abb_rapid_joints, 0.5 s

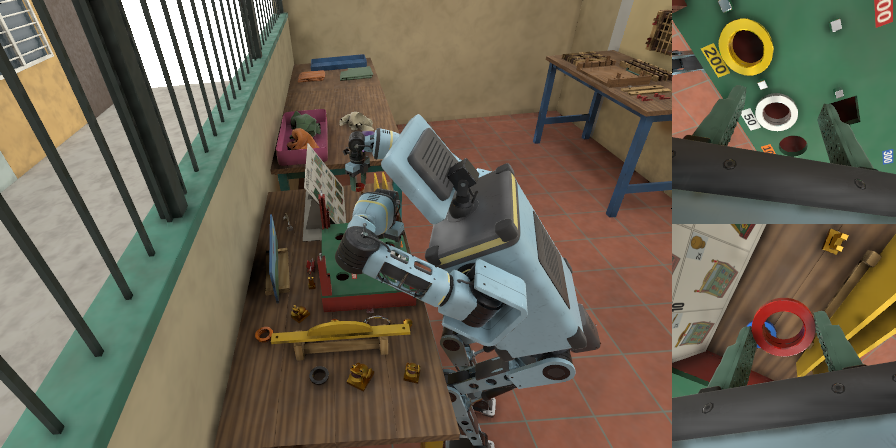R joints 136 55 -93 69 -87 97 39, 599 -466 146, 2 0 -100, -42 -91 0, 57. L joints 148 7 -96 107 -68 80 -7, 383 -45 150, 0 -1 -100, 97 -24 0, 71. Torso joints 293. Base. Camera 141 1036 1065, 30 -76 -58, -95 -31 -8
T_ROB_R: MoveAbsJ [135.6,55.1,-93.0,68.9,-86.7,97.4,38.8], vmax, fine, tool0;
T_ROB_R: g_MoveTo 56.7;
T_ROB_L: MoveAbsJ [147.9,7.3,-96.5,107.0,-68.4,79.6,-7.3], vmax, fine, tool0;
T_ROB_L: g_MoveTo 70.9;
Set_torso [293.0];
Set_base [0.0,0.0,0.0];

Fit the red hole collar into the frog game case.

T_ROB_R: MoveAbsJ [137.4,50.7,-92.3,84.5,-83.2,98.4,52.2], vmax, fine, tool0;
T_ROB_R: g_MoveTo 47.3;
T_ROB_L: MoveAbsJ [147.3,27.7,-97.9,117.5,-70.1,82.9,-23.8], vmax, fine, tool0;
